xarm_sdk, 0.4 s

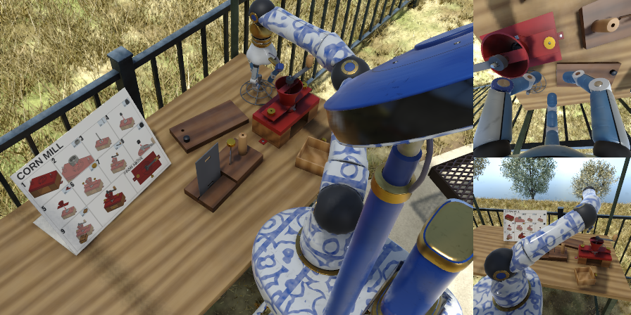R 549 -320 233, 0 -4 -100, 70 71 -3, 40, tips 0 -28 146, 24 14 146, -24 14 146. Base. Camera -157 588 1233, 42 -47 -77, -74 -67 0
arm.set_servo_cartesian([549.3, -320.3, 232.8, -178.1, 1.6, 135.3])
arm.set_gripper_position(241)
arm.move_thumb(0.0, -28.2, 146.3)
arm.move_index(24.3, 14.2, 146.3)
arm.move_middle(-24.4, 14.0, 146.3)
base.move(0.0, 0.0, 0.0)

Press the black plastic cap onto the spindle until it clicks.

arm.set_servo_cartesian([596.5, -242.3, 178.6, -178.5, 1.4, 142.7])
arm.set_gripper_position(250)
arm.move_thumb(0.0, -29.0, 146.2)
arm.move_index(25.2, 14.3, 146.2)
arm.move_middle(-24.5, 14.0, 146.3)
base.move(-0.1, 0.0, 0.0)
